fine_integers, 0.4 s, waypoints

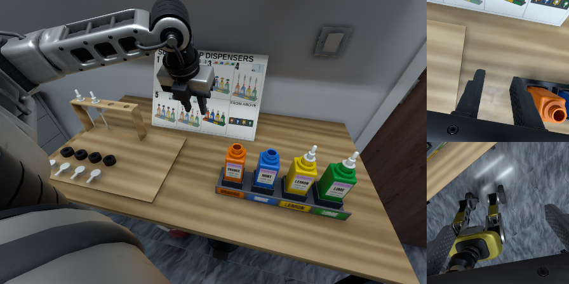R 310 -212 444, 0 0 -100, 0 -100 0, 110. L 411 336 213, 33 12 -94, 34 -94 0, 32. Base. Head 37 42. Camera 107 50 469, 59 45 -67, 60 -80 0
30981,-21155,44393,-31403,6,1,11000,41075,33644,21262,-29878,-5161,-5431,3167,0,0,0,6455,7346

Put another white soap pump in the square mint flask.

30988,-21169,44419,-31413,6,-6,11000,37457,48237,20971,-28165,-9789,-5070,3167,-18,0,-1,6430,7327
